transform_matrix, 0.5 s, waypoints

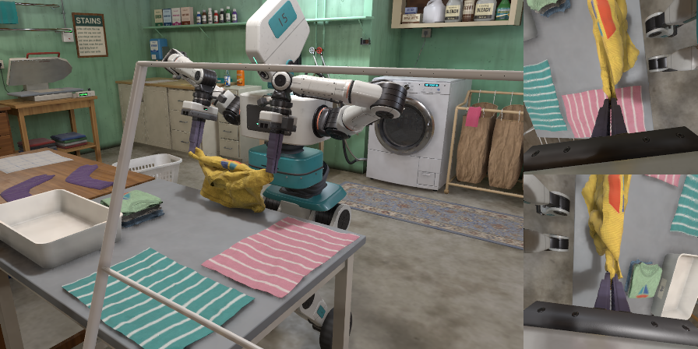R 368 -158 186, 29 -1 -96, 96 -1 29, 4. L 374 191 186, 24 0 -97, -97 2 -24, 4. Base. Camera 1339 941 553, -74 -60 -30, -63 78 -1
right matrix: 0.016 0.957 0.289 0.368 1.000 -0.014 -0.009 -0.158 -0.005 0.289 -0.957 0.186; gripper: 0.004
left matrix: -0.022 -0.971 0.238 0.374 -1.000 0.022 -0.003 0.191 -0.002 -0.238 -0.971 0.186; gripper: 0.004
base: 0.000 0.000 0.000

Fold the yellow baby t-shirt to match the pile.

right matrix: 0.023 0.872 0.489 0.434 1.000 -0.018 -0.016 -0.159 -0.005 0.489 -0.872 0.125; gripper: 0.002
left matrix: -0.019 -0.916 0.401 0.440 -1.000 0.018 -0.007 0.189 0.000 -0.401 -0.916 0.126; gripper: 0.002
